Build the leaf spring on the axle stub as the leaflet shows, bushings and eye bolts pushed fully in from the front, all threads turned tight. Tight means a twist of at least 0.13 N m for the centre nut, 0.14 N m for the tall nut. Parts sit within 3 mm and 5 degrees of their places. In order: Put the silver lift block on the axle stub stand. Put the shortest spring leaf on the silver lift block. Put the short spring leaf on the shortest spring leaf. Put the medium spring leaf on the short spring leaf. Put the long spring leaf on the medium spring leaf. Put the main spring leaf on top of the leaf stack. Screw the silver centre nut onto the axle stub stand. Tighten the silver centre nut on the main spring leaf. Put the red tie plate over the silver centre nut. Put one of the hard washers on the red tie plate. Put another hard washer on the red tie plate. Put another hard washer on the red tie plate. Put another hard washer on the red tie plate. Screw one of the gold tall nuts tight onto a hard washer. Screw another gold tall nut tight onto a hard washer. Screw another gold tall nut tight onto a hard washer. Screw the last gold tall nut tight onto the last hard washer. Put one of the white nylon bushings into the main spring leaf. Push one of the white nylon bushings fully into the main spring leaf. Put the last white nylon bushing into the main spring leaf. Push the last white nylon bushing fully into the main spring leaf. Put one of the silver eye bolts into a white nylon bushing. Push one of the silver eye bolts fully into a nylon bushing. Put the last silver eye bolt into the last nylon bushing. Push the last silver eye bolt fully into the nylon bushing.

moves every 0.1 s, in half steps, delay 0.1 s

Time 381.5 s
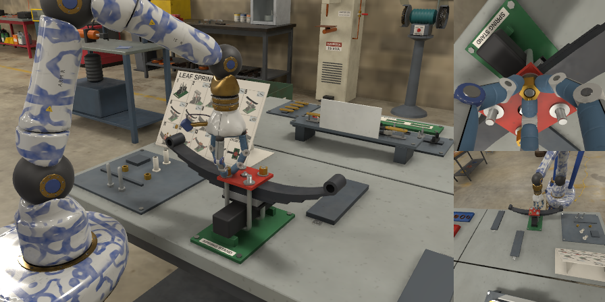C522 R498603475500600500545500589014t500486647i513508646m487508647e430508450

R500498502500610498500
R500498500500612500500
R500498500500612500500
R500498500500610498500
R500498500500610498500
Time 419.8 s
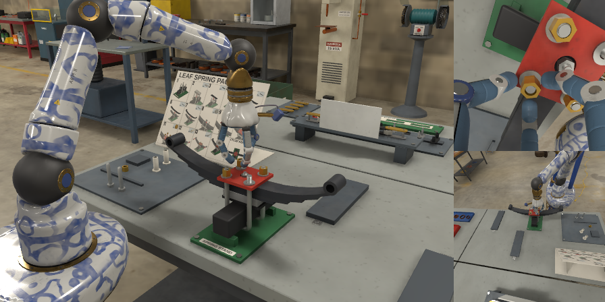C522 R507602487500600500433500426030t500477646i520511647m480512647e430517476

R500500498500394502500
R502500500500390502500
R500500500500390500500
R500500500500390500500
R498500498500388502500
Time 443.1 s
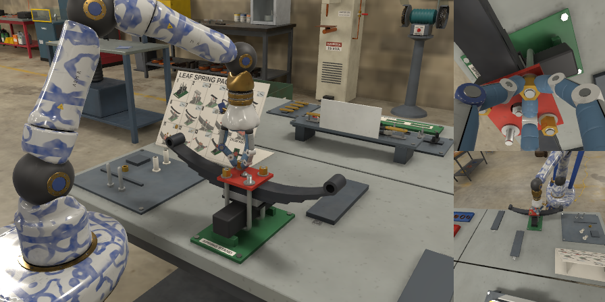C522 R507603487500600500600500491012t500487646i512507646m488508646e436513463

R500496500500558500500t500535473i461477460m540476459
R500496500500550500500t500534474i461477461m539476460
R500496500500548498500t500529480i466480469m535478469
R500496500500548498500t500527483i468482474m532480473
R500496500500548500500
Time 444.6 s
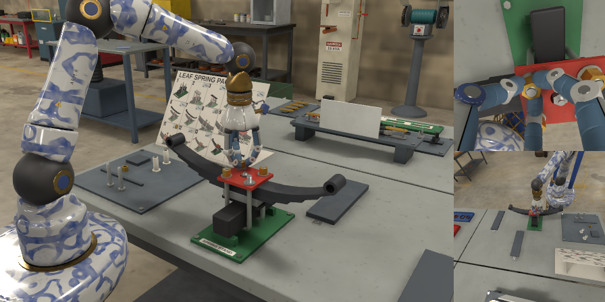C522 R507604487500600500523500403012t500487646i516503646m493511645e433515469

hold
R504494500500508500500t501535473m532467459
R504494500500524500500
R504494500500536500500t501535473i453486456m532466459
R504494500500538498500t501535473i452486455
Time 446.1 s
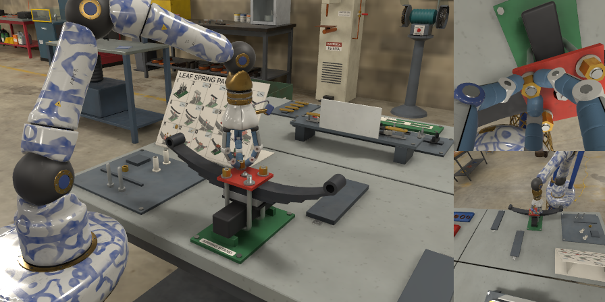C522 R507603487500600501508501400017t500484647i518503647m491513647e432515470

R500498500500428502500t500499499m499500499
R500500498500408502500t500492499i505506500m492501499
R502500498500400502500t500493500i504506500m490501499
R500500500500398502500i502506500m490500500
R500500500500398502500t500498501m495499501
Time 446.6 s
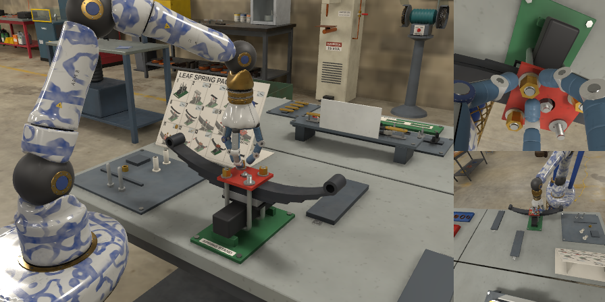C522 R507603487500600500573500431029t500477646i521509646m482514645e434514466

R500500500502400500500
R500500500502400500500i500501500
R500500500500400502500m501499500
R500500500500400502500
R500500500500420500500
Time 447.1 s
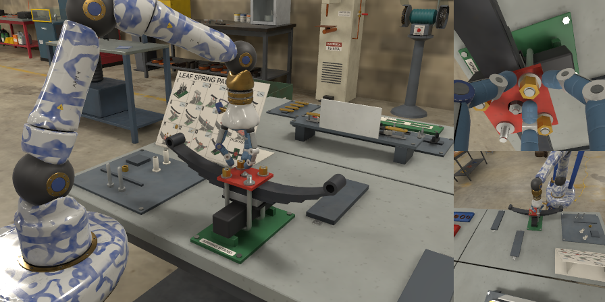C522 R507603487500600500599500516032t500476647i521511646m479513646e436513462

R500498498500460500500
hold
R500500500500500500500
hold
hold
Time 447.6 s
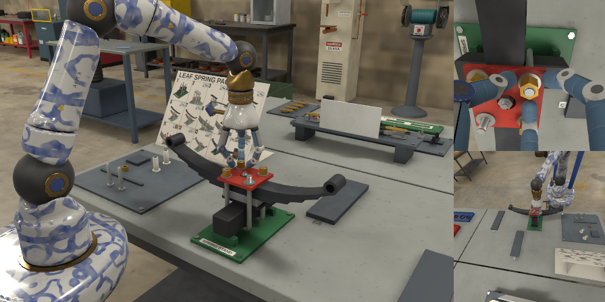C522 R507603487500600500591500542032t500476647i521511646m479512646e437513461

R500476500500500500500
R498452502500496500500t500497499i502502500m497501500
R487434509500486500500
R476432522500474502500t500497500
R452448541500468502500
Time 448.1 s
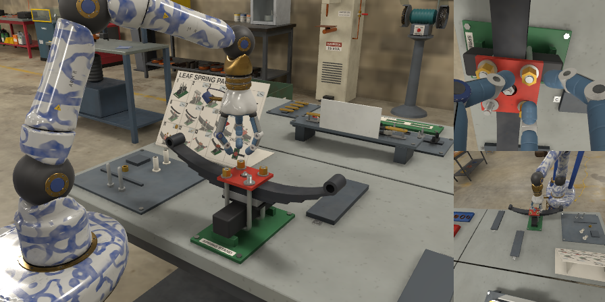C522 R506592488500600500588500548036t500474646i523513646m477513646e434511459

R432470559500466500500
R419488568500468500500
R414496570500468502500
R414500570500468502500
R414500572500470502500
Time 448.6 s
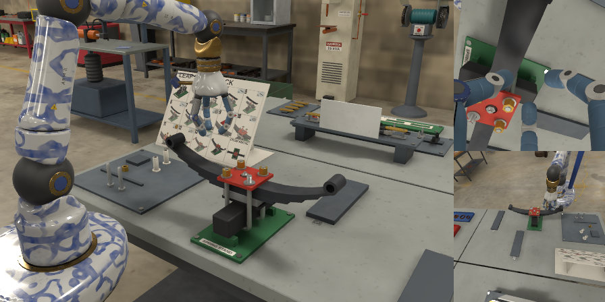C522 R487587504500600500570500572038t500473647i523513646m477513646e425508455

R414500572500470500500
R414502572500468502500
R414500572502468502500
R414500570502470502500
R414500570502470500500
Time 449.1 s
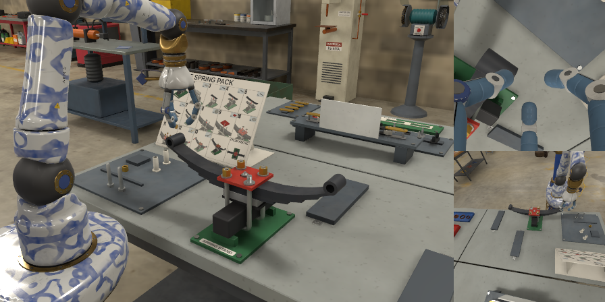C522 R464587522500600500547500588038t500473647i523513646m477513646e420508457

R414500572500468500500
R416500572500468502500
R416502570502468502500
R414508570502468502500e484512541
R415516568502466500500
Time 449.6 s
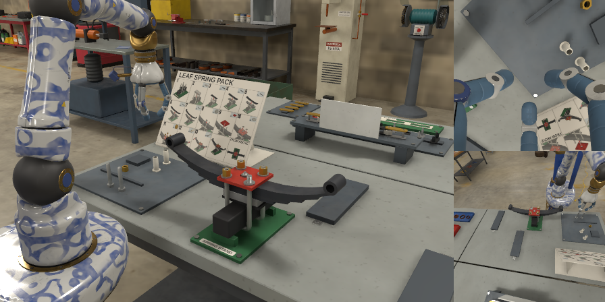C522 R442587541500600500520500598038t500473647i523513646m477513646e418510465

R421528566500464500500
R428538559500462500500
R436552554502462502500
R445564547502462502500
R456578536502462502500
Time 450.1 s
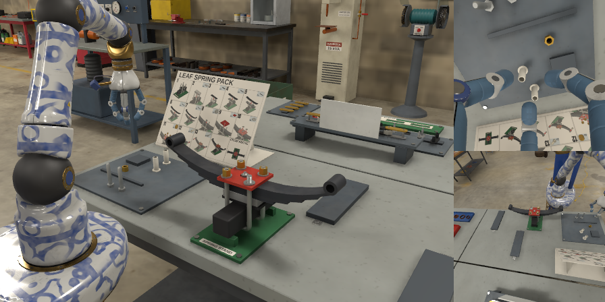C522 R422597557500600499486501599038t500473647i523513646m477513646e415515478

R465588529502462500500
R476596520502464500500
R485598513500466500500
R493586505500474500500
R498564500502484500500
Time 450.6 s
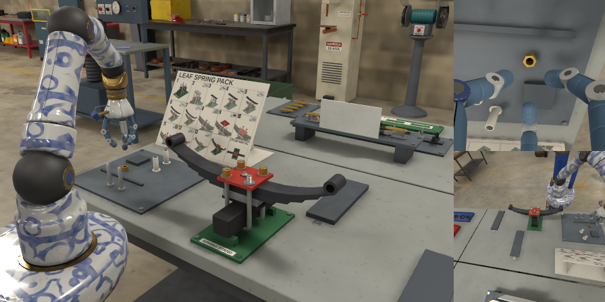C522 R415621563500600499455501589038t500473647i523513646m477513646e414523490

R500534498
hold
R500500500
hold
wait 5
R502518498500498500500
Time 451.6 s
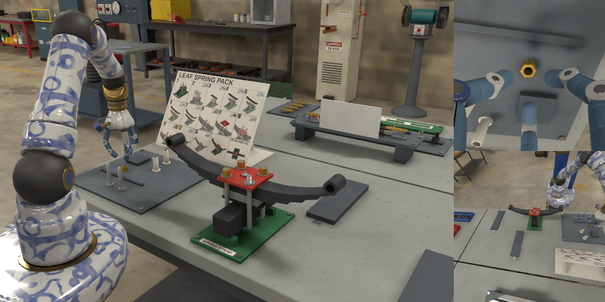C522 R415627563500600500451500587038t500473647i523513646m477513646e415525493

R502538496
R500542496500498500500
R500534498500498500500
R500530498
R500526500
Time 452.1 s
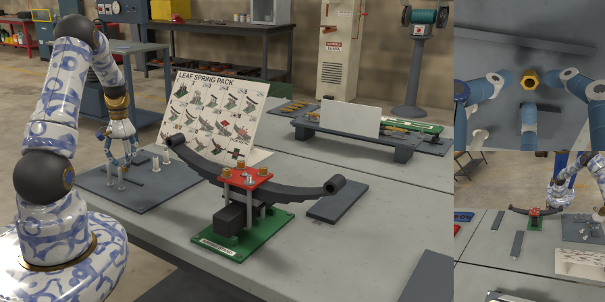C522 R415635562500600500449500586038t500473647i523513646m477513646e416528495

R500514500
R500504500
hold
Rt500505500i496498500m504498500
hold
Rt500505500i496498500m504498500
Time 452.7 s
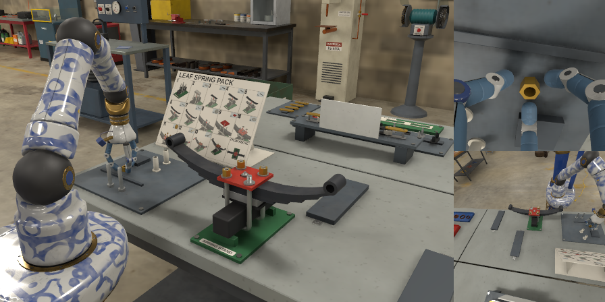C522 R415638562500600500449500586036t500474647i523513646m477513646e416529497

Rt500505500i496498500m504498500
Rt500505500i496498500m504498500
Rt500505500i496498500m504498500
Rt500505500i496498500m504498500
Rt500505500i496498500m504498500
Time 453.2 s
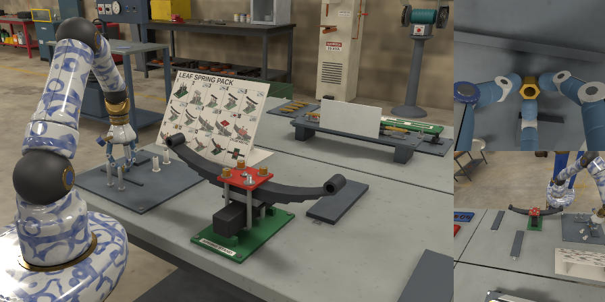C522 R415638562500600500449500586022t500482647i517510646m483510647e416529497

Rt500505500i496497500m504497500
Rt500501500i499499500m501499500
Rt500506496i492495495m508495495
Rt500512493i485491490m516491490
Rt500516491i480488487m520489487
Ri481489488
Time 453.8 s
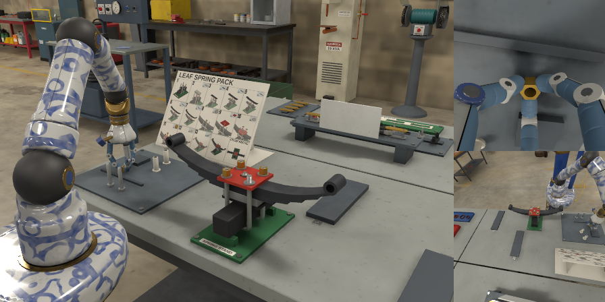C522 R415638562500600500449500586014t500486646i513508646m487508646e416529497

hold
hold
R500474500500498500500
R500446500500496500500
R500418498500492500500
R502402498500488500500
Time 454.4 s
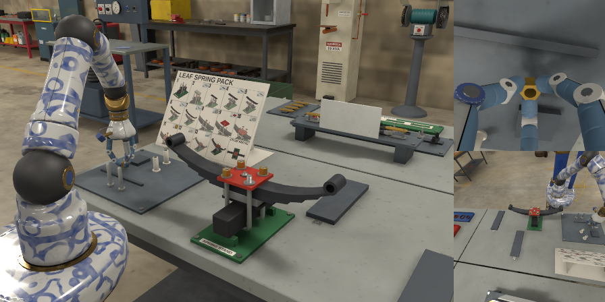C522 R415633562500600500448500585013t500487646i513508646m487508646e416527494

R509394495500486500500
R513394489498486502500
R524396482498484502500
R533402475500484500500
R546410464500484500500
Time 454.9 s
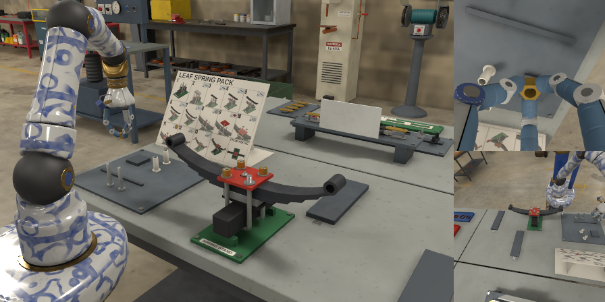C522 R418607560500600500438500578013t500487646i513508646m487508646e417519484

R557422454498482500500
R568436447498482500500
R575450439498484500500
R579464436500484500500
R583478434500484500500
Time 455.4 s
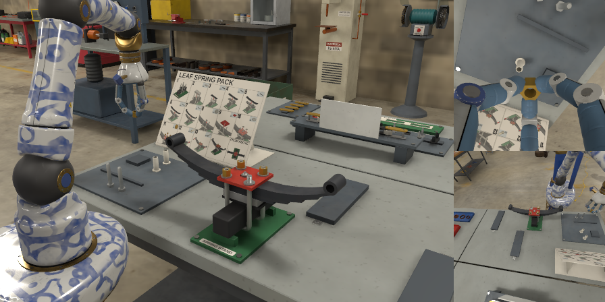C522 R433588548500600500426500568013t500487646i513508646m487508646e420512469

R583488434498486500500
R585494432498488500500
R585498432498488500500
R586498430500486500500
R584500430500486498500
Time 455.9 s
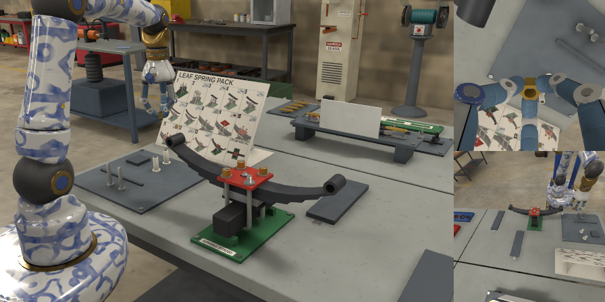C522 R455584530500600500418500558013t500487646i513508646m487508646e422508459

R582500428498488498500
R580498426498488500500
R578498424498488500500
R574500421500486500500
R573500419500486498500
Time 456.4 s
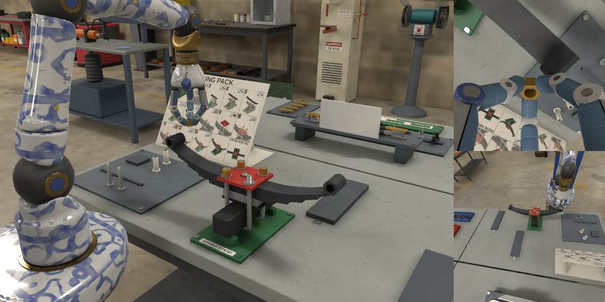C522 R477584511500600500412500548013t500487646i513508646m487508646e424507453

R571500417500488498500
R567498414498488500500
R565500412498488500500
R563500412498486498500
R561500412500486498500
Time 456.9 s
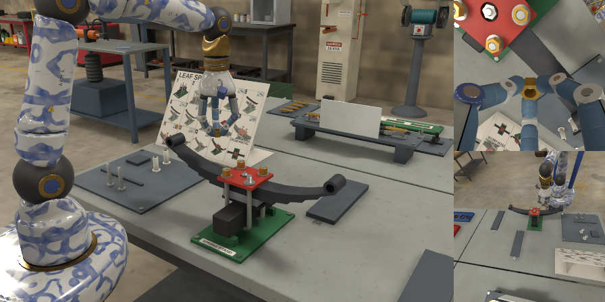C522 R495584489499600500407499537013t500487646i513508646m487508646e428507449

R559502412500488500500
R555518417498486500500
R547534428498486500500e528510503
R529548455498490498500e521508508
R512550483500494498500
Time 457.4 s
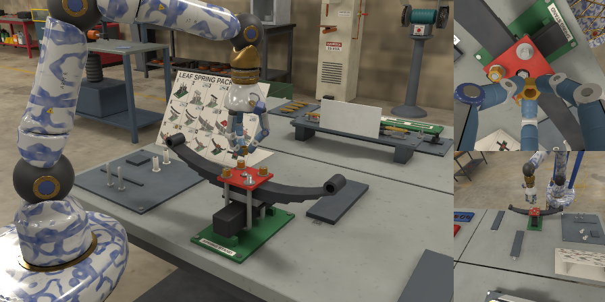C522 R510588467499600500403499525013t500487646i513508646m487508646e435509447

R500532496
R500512500
hold
hold
hold
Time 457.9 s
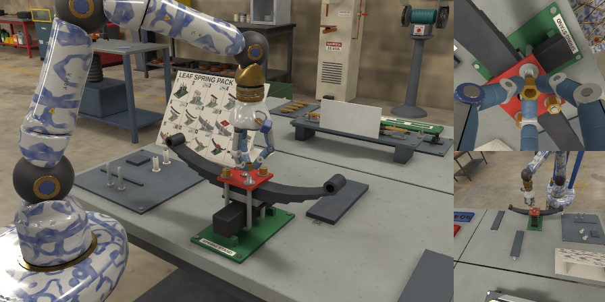C522 R512595465500600500403500522013t500487646i513508646m487508646e437510448

hold
R500500500e503500488
R500500498e506500481
Re506500481
hold
